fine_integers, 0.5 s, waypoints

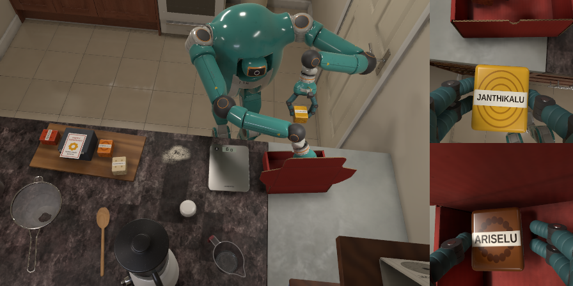R 677 87 43, 50 30 -81, -18 -88 -44, 65, tips 0 -42 146, 12 40 147, -12 40 147. L 422 111 152, 40 -11 -91, -27 -96 -1, 51, tips 0 34 145, 12 -34 147, -12 -35 147. Base. Camera 1176 -507 1317, -50 17 -85, 25 97 4
67686,8709,4303,-26319,4098,-6649,6455,0,-4157,14588,1152,4004,14669,-1151,4013,14662,42150,11107,15196,29932,-4201,6532,5118,0,3378,14526,1151,-3439,14670,-1152,-3460,14665,0,0,0

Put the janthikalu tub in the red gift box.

66987,8315,12077,-26401,3959,-6655,7472,0,-4854,14588,1151,4708,14669,-1151,4714,14662,42143,11101,15226,29931,-4203,6536,3625,0,2289,14314,1151,-2462,14536,-1152,-2568,14548,-5,-8,0
